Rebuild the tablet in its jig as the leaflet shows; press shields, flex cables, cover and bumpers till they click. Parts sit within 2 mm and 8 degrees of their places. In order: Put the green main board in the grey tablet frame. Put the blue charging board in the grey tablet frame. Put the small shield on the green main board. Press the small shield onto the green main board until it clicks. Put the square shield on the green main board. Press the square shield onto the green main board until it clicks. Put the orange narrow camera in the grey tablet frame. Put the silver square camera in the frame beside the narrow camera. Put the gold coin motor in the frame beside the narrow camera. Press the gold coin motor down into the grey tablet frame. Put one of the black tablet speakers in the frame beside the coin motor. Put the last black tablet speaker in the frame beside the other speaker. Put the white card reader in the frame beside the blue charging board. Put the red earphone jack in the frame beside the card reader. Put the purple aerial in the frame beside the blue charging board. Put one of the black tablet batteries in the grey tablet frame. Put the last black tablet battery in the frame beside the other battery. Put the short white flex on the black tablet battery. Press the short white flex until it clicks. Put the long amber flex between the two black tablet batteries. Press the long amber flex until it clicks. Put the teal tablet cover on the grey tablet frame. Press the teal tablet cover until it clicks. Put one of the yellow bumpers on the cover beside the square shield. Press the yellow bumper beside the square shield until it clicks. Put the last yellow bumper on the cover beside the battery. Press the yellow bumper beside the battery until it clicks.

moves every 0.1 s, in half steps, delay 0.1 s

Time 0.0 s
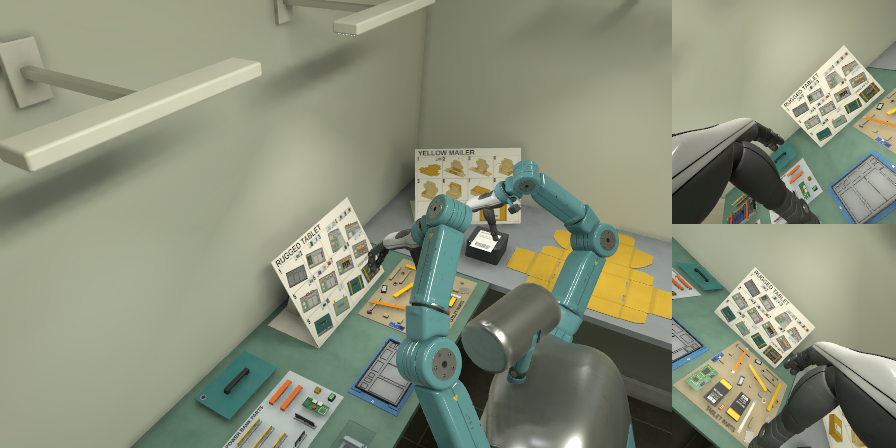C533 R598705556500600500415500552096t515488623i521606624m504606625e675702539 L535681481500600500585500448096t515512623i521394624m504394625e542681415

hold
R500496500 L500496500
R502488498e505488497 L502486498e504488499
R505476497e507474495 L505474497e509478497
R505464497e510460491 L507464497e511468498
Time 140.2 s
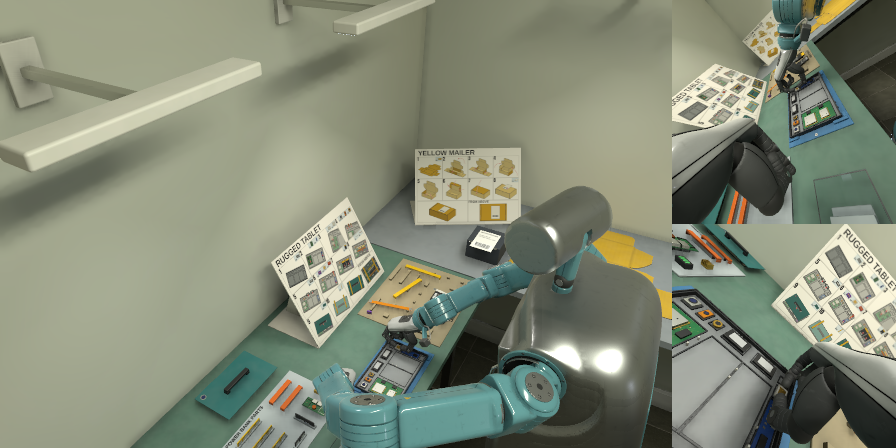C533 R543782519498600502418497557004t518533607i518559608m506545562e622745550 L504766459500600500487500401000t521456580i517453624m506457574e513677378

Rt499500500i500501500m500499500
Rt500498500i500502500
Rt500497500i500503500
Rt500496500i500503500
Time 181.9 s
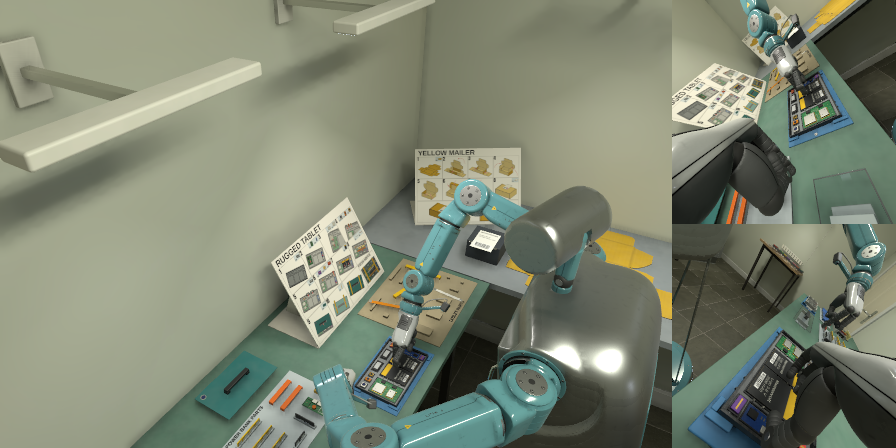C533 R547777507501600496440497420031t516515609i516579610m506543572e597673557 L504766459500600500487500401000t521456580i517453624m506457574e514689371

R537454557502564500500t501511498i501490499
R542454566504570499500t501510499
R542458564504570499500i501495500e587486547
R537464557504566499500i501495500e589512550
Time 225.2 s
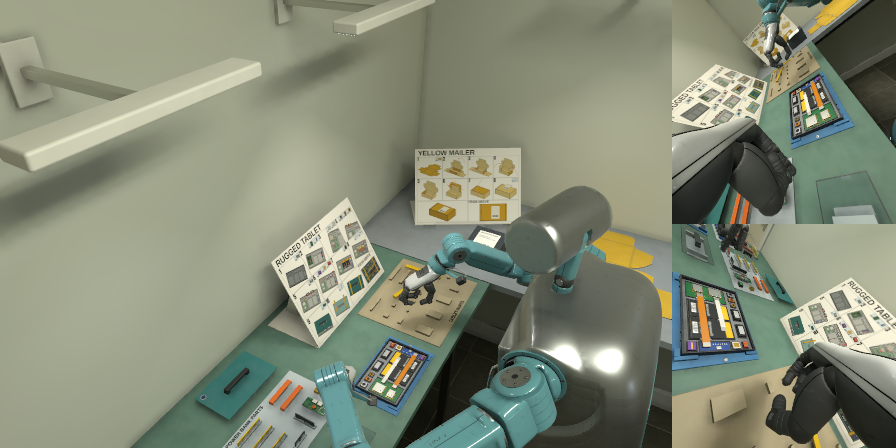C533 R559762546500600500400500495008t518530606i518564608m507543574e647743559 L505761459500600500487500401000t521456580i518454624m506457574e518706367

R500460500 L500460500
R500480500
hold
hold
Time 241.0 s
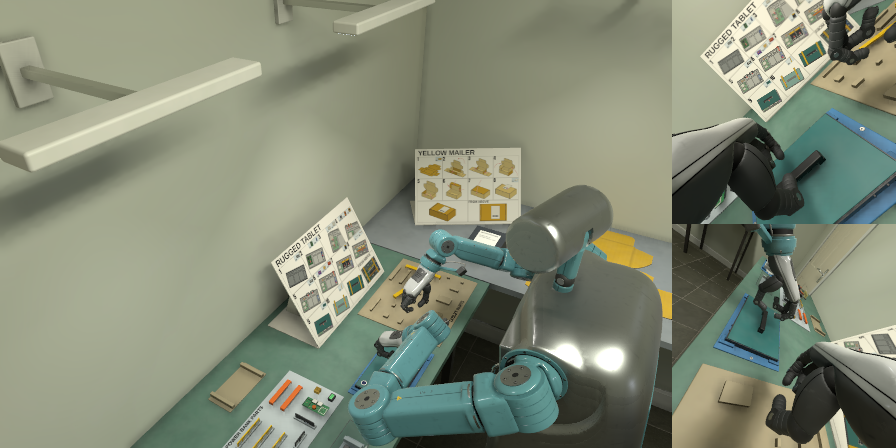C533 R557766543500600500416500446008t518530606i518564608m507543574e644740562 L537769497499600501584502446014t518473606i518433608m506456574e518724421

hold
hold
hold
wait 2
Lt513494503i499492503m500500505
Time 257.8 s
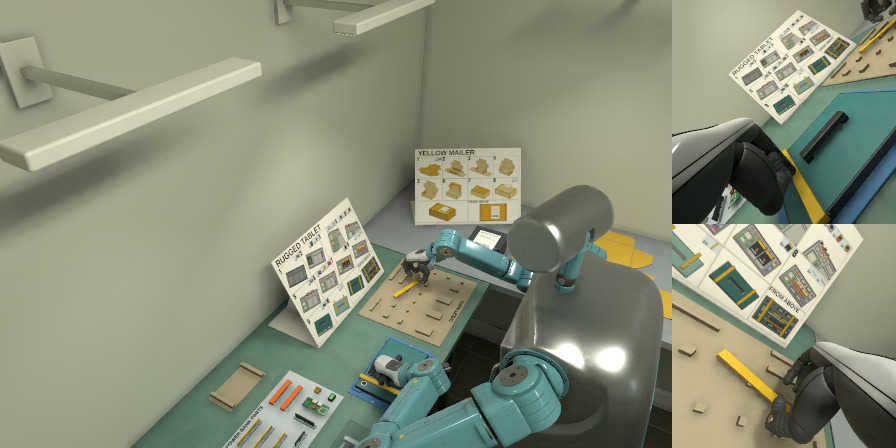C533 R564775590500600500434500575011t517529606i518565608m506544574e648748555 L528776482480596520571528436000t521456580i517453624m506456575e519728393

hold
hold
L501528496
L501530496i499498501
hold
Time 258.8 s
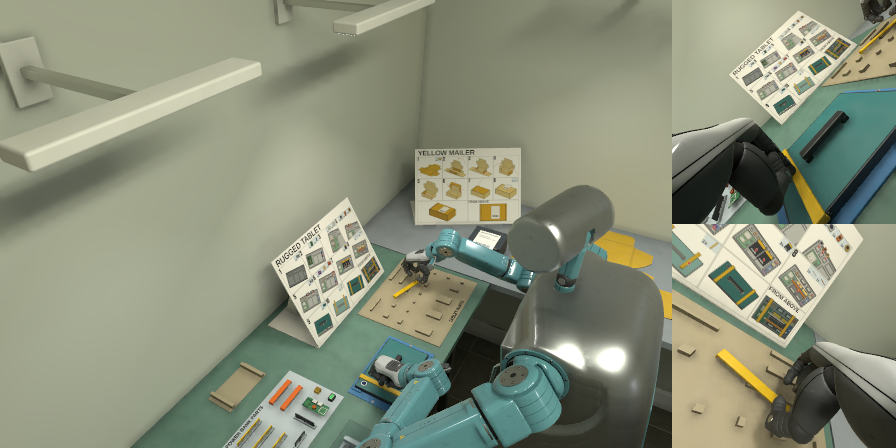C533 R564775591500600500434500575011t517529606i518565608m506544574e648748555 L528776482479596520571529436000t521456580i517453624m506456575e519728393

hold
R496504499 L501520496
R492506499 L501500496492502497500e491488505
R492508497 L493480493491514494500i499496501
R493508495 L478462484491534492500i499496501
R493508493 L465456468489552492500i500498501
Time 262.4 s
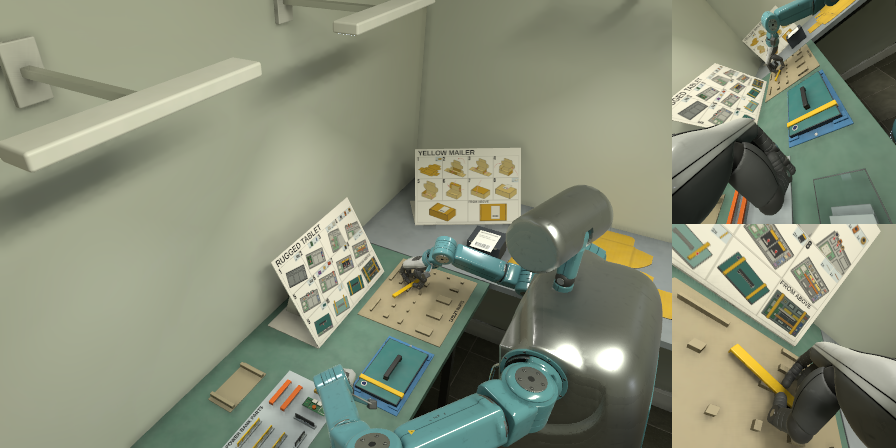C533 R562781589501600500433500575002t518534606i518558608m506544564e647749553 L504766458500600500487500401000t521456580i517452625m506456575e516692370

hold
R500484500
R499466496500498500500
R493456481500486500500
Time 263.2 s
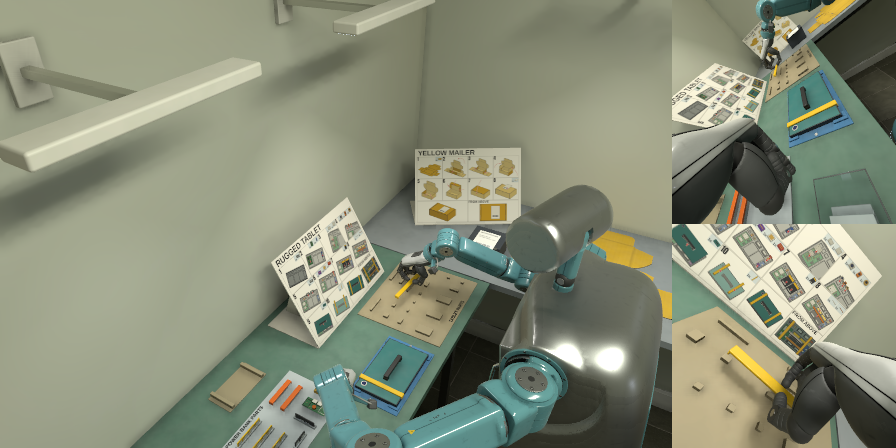C533 R559771577501600501415500553003t518534606i518558608m506545562e647747556 L504766459500600500487500401000t521456580i517452625m506456575e516692370

R473490406498440500500
R473496406498436500500
R473498406498434502500
R473500406498432502500
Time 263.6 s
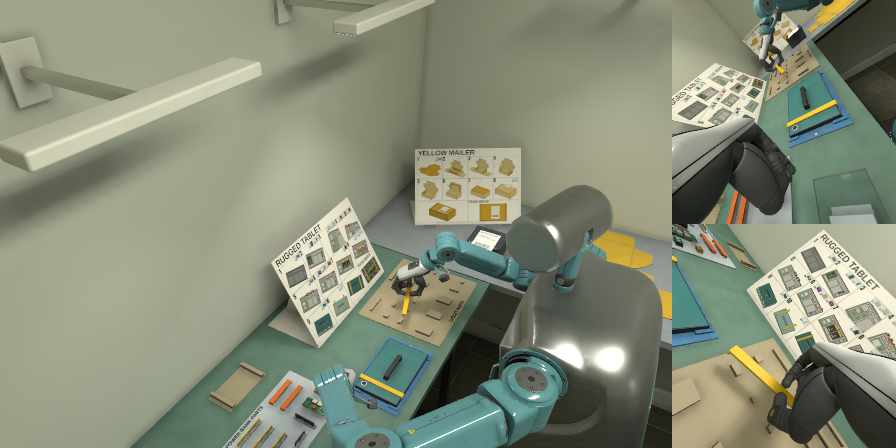C533 R553769558501600501400500510003t518534606i518558608m506545562e644746556 L504766459500600500487500401000t521456580i517452625m506456575e516692370

R473500406500432502500
R473500406500432500500
R474500404498432500500
R473504406498436500500
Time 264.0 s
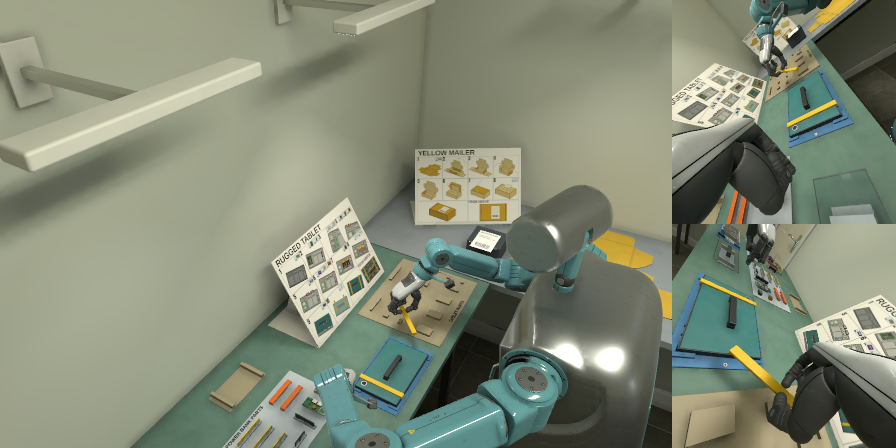C533 R547769538500600501408500461003t518534606i518558608m506545562e635745556 L504766459500600500487500401000t521456580i517452625m506456575e516692370

R475506411498438500500
R477510417500442500500
R480514428500446500500
R483522442500454500500
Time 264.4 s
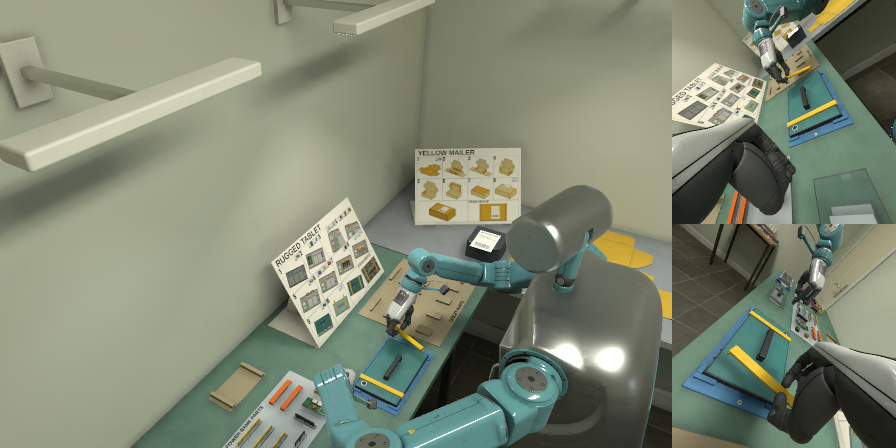C533 R542772520500600501432501426003t518534606i518558608m506545562e623744552 L504766459500600500487500401000t521456580i517452625m506456575e516692370

R489528460498464500500
R493532479498478500500
R497528493
R500518500
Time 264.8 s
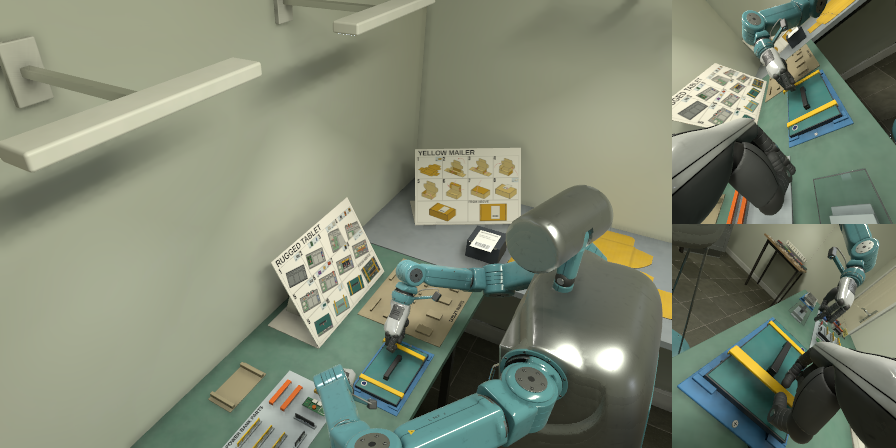C533 R541778515500600500447500415003t518534606i518558608m506545562e619745549 L504766459500600500487500401000t521456580i517452625m506456575e516692370

hold
hold
hold
R502504502498500498500t499506497
R502508502497498495500
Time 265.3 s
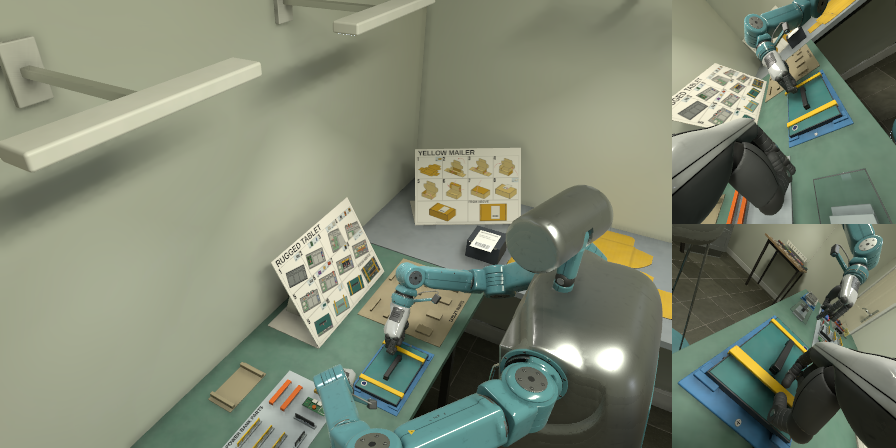C533 R541779515501600500447500415003t518534606i518558608m506545562e619745549 L504766458500600500487500401000t521456580i517452625m506456575e516692370

R500510502497496495500i501493497
R500508500t499504498i501495498
R500506500t500501499i501498499
Rt500499500i500501500
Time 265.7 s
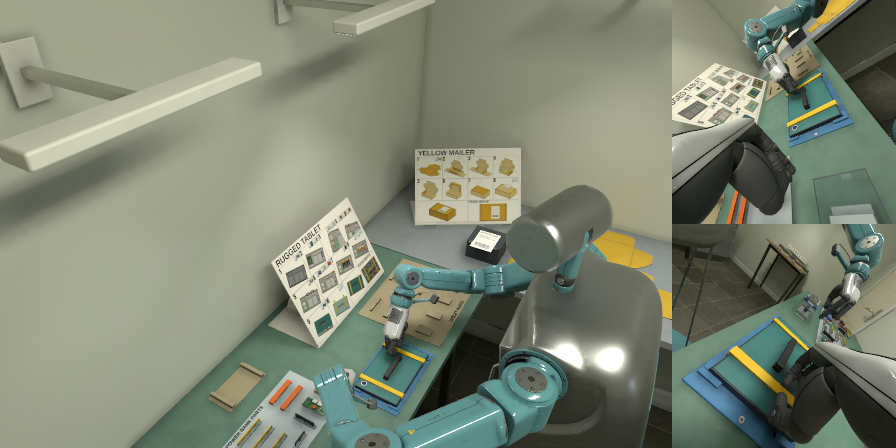C533 R541780515503600498448500415003t518534606i518558608m506545562e618745548 L504766458500600500487500401000t521456580i517452625m506456575e516692370

Rt500498500
Rt500497500i499502499
Rt500497501i499503500
Rt500497500i499504499
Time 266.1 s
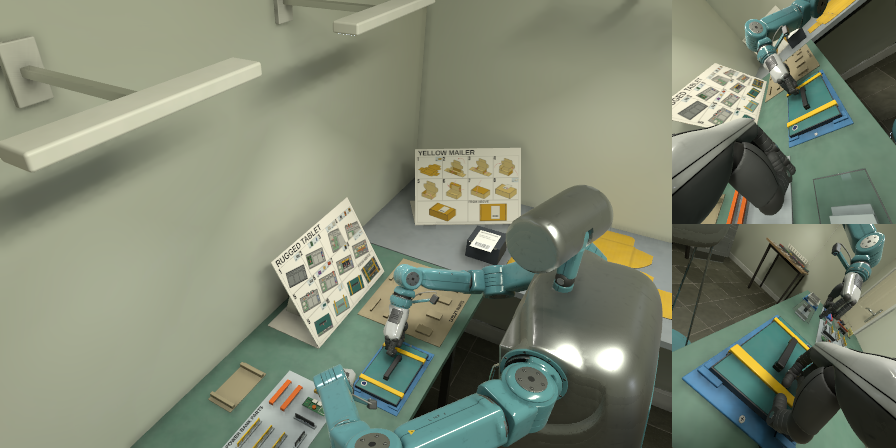C533 R541781515503600498448500415006t518531606i518561608m506545562e618745548 L504766458500600500487500401000t521456580i517452625m506456575e516692370

Ri500504500m500499503
Rt500499500m500499506
Ri500501500
Rm500500506
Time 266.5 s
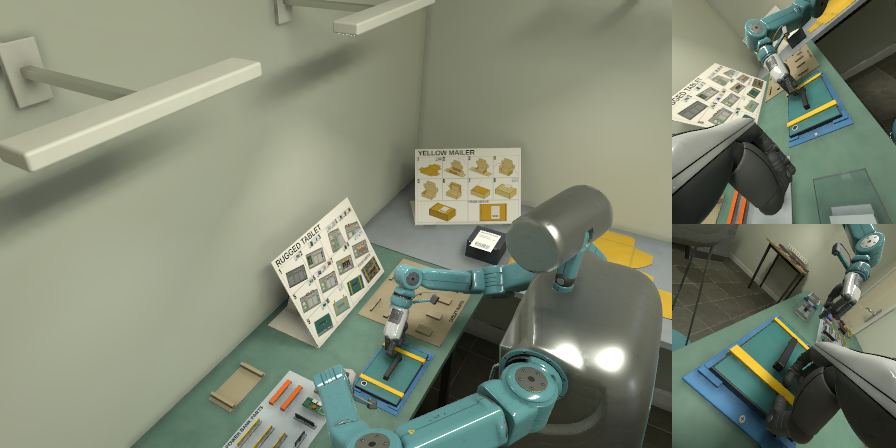C533 R541781515503600498448500415010t518529606i518564608m506544567e618745548 L504766459500600500487500401000t521456580i517452625m506456575e516692370

Rm500500506
Rm500500506
Rm500500502
Rm500500502
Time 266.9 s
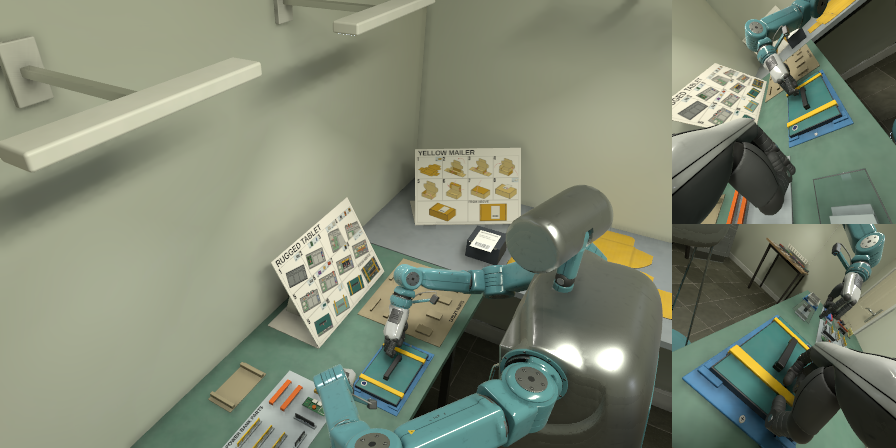C533 R541781515503600498448500415009t518529606i518564607m506543573e618745548 L504766459500600500487500401000t521456580i517452625m506456575e516692370

hold
R500490500 L509500510
R500472500 L520500526500498500500
R503454507500506500500t499494500i499506500 L535502544502490500500
R511442516500514500500t498489501i498511500 L549504559506476501500e486504534
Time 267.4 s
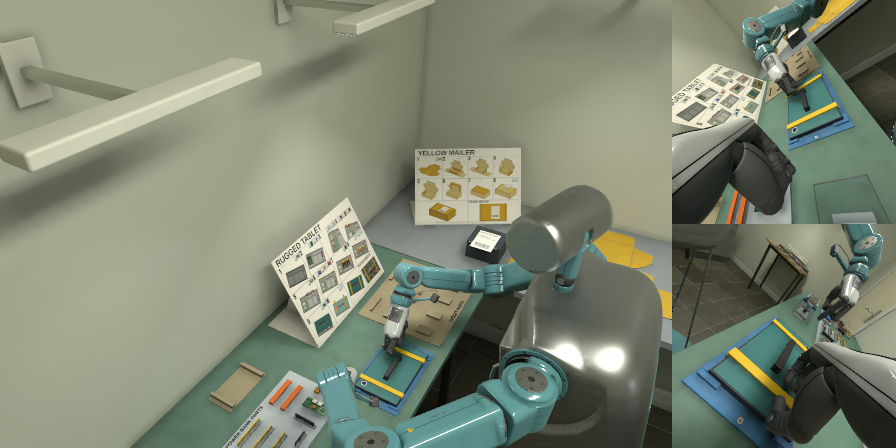C533 R541777515502600498448500415009t518529606i518564608m506543574e618744549 L507766462500600500489500401000t521456580i517452625m506456575e514691374

R520440528500522500500t497485504i497516504 L558506567508466499500e488532533
R531448546502528500500t497484511i498517512 L563504573512460500500e493566531
R541458560502530500500t499485516i499512515 L562504577514456502500e495582544
R550470573502534500500 L569504587515448505500e498594575
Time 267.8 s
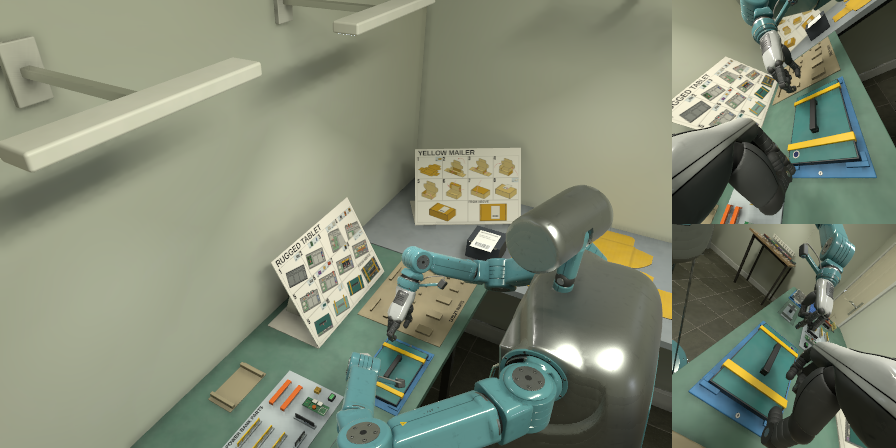C533 R546765522502600499434500425036t515512614i515583616m506543574e626742556 L519767476499600506513506401000t521456580i517452625m506456575e512702382

R557480585502538500500i500504505e582496530 L575504596515442505500e502598610
R558490587500538500500 L578506600517438507500e517600641
R552496578502536500500 L579508598517440509500e536596658
R542498564502526500500 L572512587514446511500e553582653
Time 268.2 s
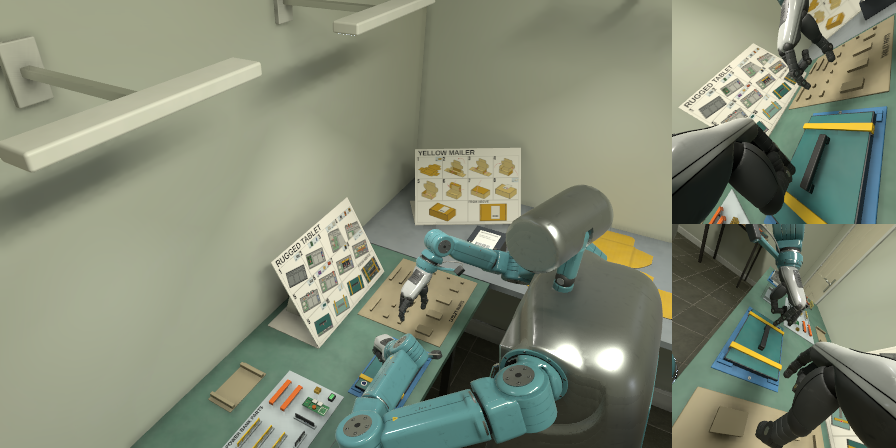C533 R557761539501600499416500445046t515505624i515589624m506543574e643741562 L535769496491599515550517415000t521456580i517452625m506456575e515723409

R532500548502514500500 L559516571510452510500e563564630
R521500530500506500500 L542522550507468507500e554542588
R510500514 L524526528503486505500
L508524512
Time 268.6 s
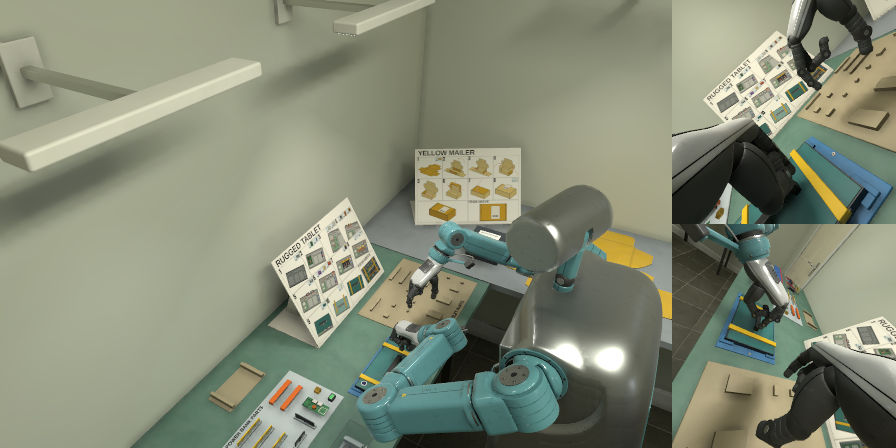C533 R564761548500600500411500454047t515505624i515590624m506543574e650739563 L546772510481597518571526435000t521456580i517452625m506456575e526732429

L502516502
L500510500
L500510500
L500510500
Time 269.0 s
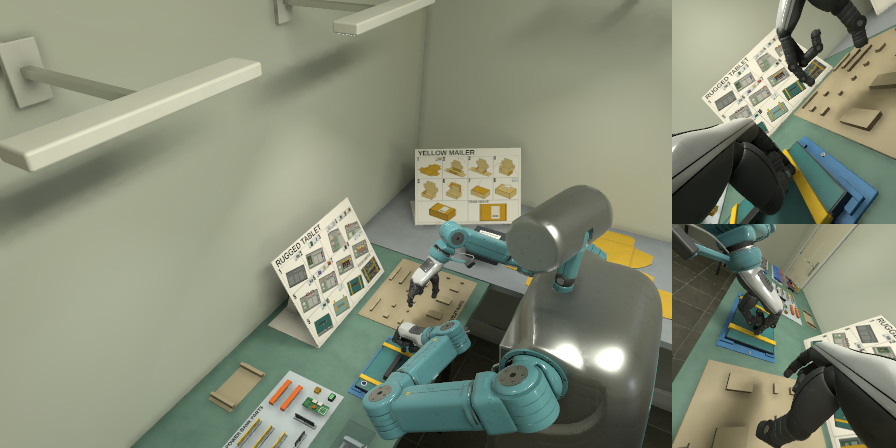C533 R564761548500600500411500454047t515505624i515590624m506543574e650739563 L546775511481597518571526435000t521456580i517452624m506456575e527734429

L500512498
L500516498
L500520498
L500522498
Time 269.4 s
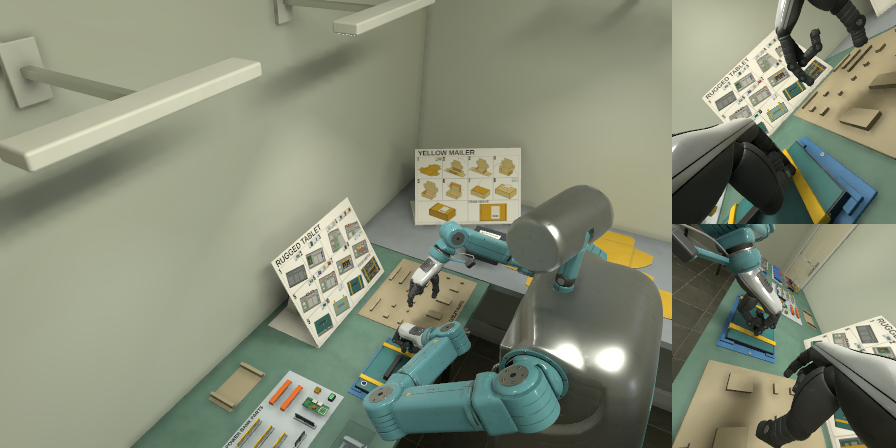C533 R564761548500600500411500454047t515505624i515590624m506543574e650739563 L546775511480596519571527435000t521456580i517453624m506456575e527734428

L502526498
L502528498
L503532496
L502534498
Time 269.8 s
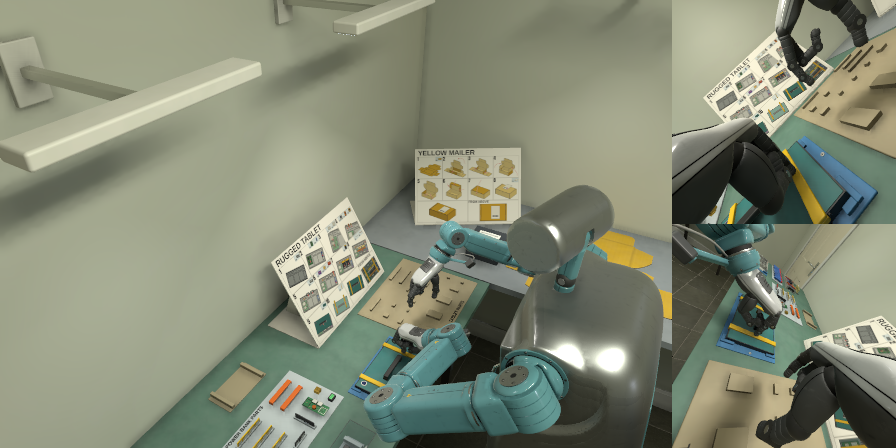C533 R564761548500600500411500454047t515505624i515590624m506543574e649739563 L546776511480596520571528436000t521456580i517453624m506456575e527734428

Li500499500
Li500498501
Li500499500
Li500501500
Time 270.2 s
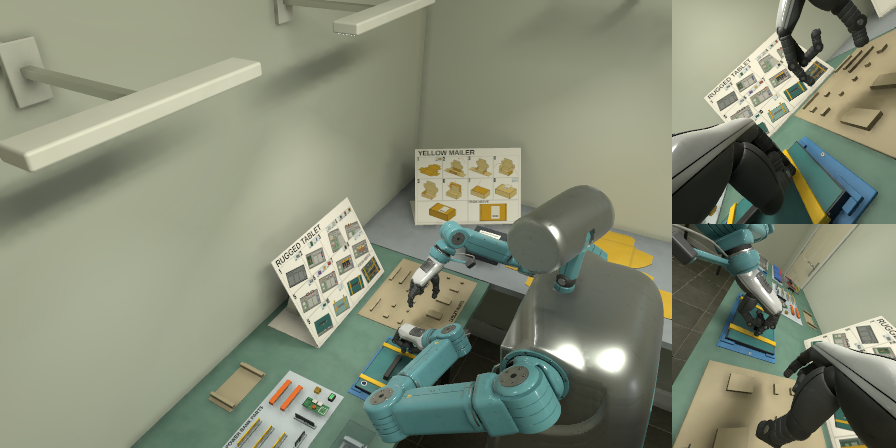C533 R564761548500600500411500454047t515505624i515590624m506543574e650739563 L546776511479596520571529436000t521456580i517453624m506456575e527735428

hold
hold
R497502504 Li500498501
R497502506
hold
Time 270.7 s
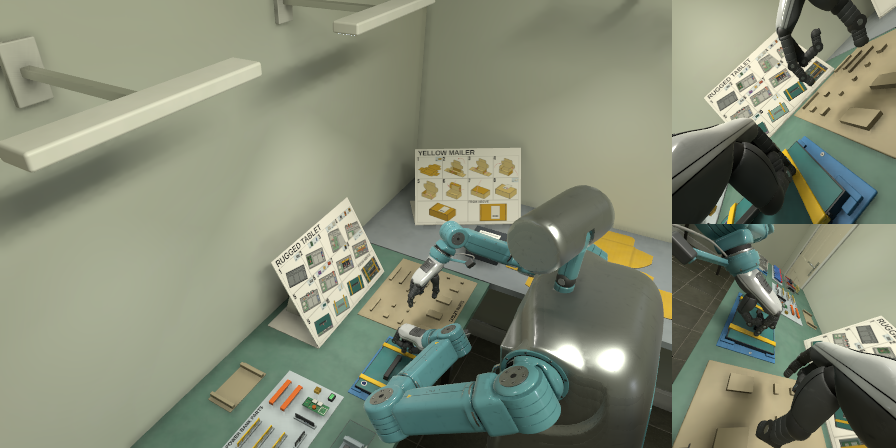C533 R564761548500600500411500454047t515505624i515590624m506543574e649739563 L546776511480596520571529436000t521456580i517453624m506456575e528735428

Li500497501
hold
Li499496501
L502528498
L502508498
L495484493492506497500e485482495
L476460476493520495500e456458462
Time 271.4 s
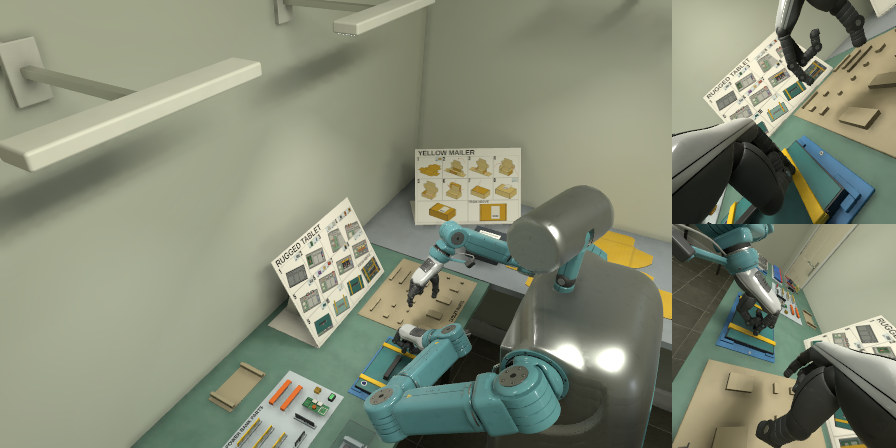C533 R563761549500600500411500454047t515505624i515590624m506543574e649739563 L547776510481596518571527435000t521456580i517452625m506456575e526734428

L456444450491534492500e435436416
L434456422489546492500i500499501e431422367
L421476403487552492500e444412336
L414490394485556491500i500499500e468406330
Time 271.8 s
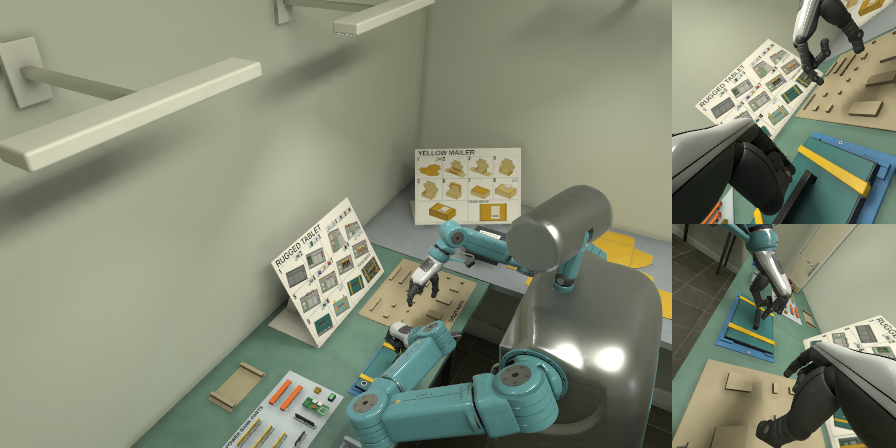C533 R563761549500600500411500454047t515505624i515590624m506543574e649739563 L537767498489598515552519417000t521456580i517452625m506456575e514718404

L416494397485558491500i500501500e491406350
L422496408487552494500e504414383
L429498417489546496500e509422424
L432500422488542498500e509430447
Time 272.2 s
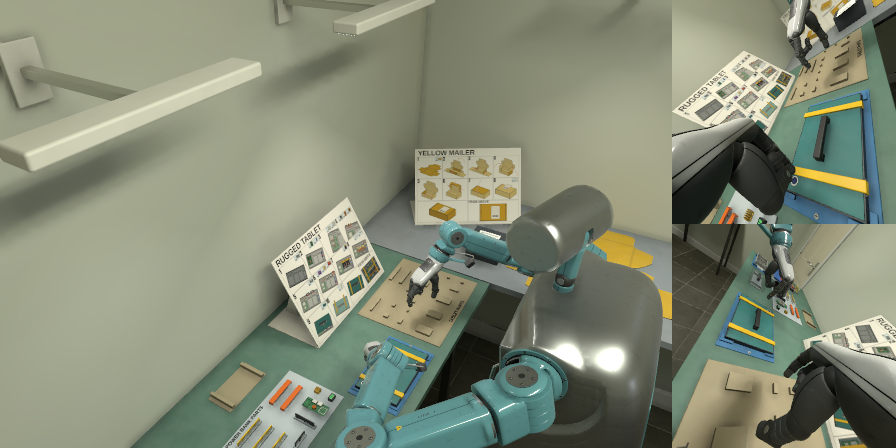C533 R563761549500600500411500454047t515505624i515590624m506543574e649739563 L520766477498600508517508402000t521456580i517452625m506456574e513701379

L435500426488540498500e511454459
L442502433490536498500e512480467
L455502444494526499500e513496472
L470502460498514500500e510500479
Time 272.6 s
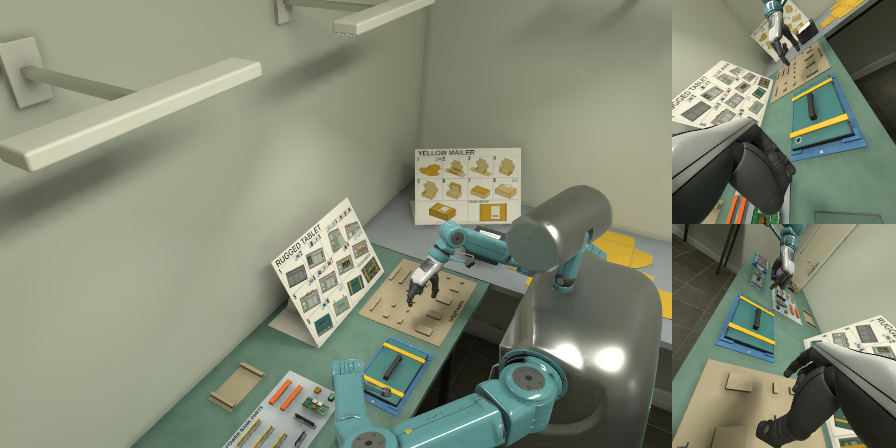C533 R563761549500600500411500454047t515505624i515590624m506543574e649739563 L507766462500600501491501400000t521456580i517452624m506456574e516695371

L485502479
L497502493498502500500
L500500500
hold
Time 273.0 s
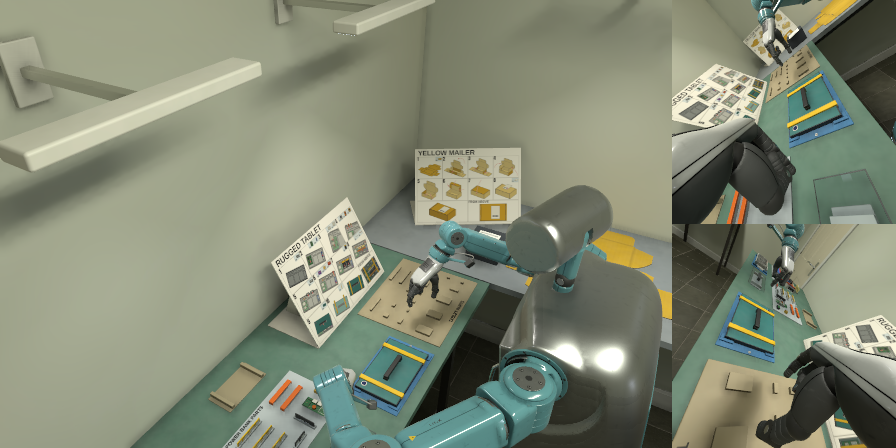C533 R563761549500600500411500454047t515505624i515590624m506543574e649739563 L504766458500600500487500401000t521456580i517452624m506456574e516695369

hold
hold
hold
hold
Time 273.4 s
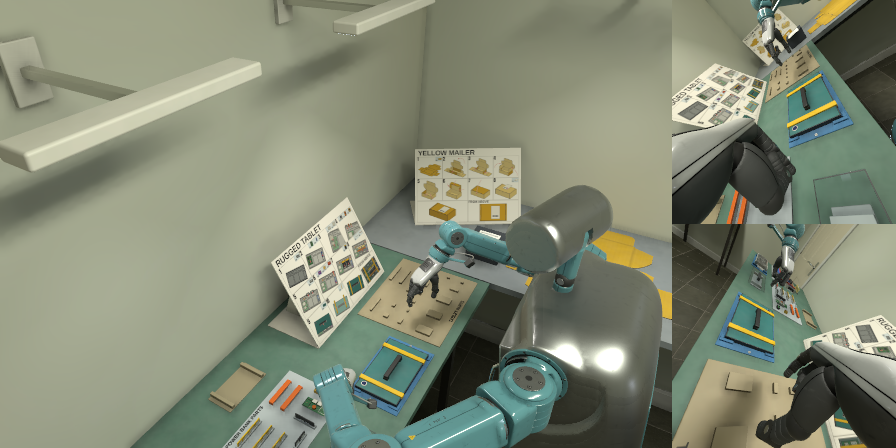C533 R563761549500600500411500454047t515505624i515590624m506543574e649739563 L505766459500600500487500401000t521456580i517452624m506456574e516694370

hold
hold
hold
hold
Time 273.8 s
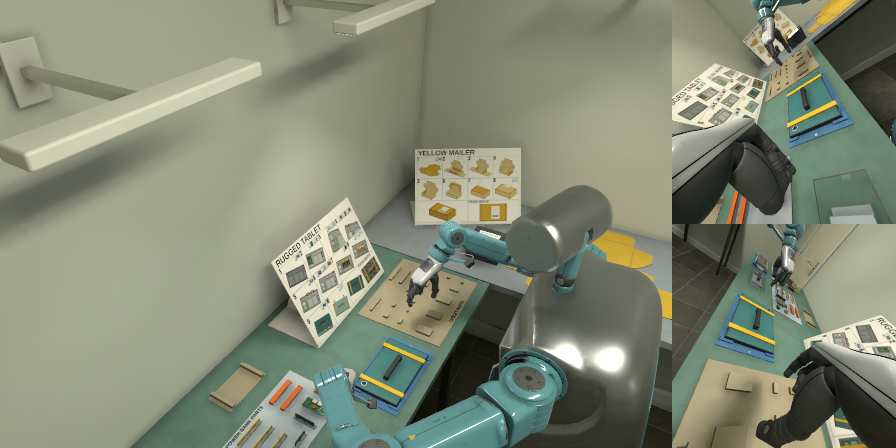C533 R563761549500600500411500454047t515505624i515590624m506543574e649739563 L505766459500600500487500401000t521456580i517452624m506456574e516695370

done
